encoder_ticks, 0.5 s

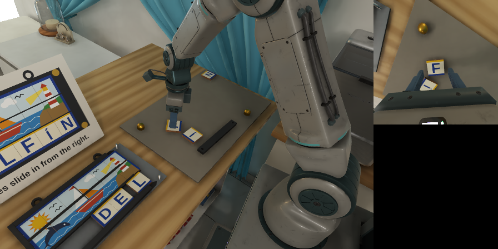R joints 3 30 -21 116 17 37 -59, 480 -151 54, 0 0 -100, 42 -91 0, 62. Torso joints 474. Camera 189 395 626, 29 -66 -70, -87 -48 9
2081,2385,1814,3373,2240,2464,1372,62,474

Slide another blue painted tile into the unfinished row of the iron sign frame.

2089,2398,1822,3377,2247,2446,1364,62,474
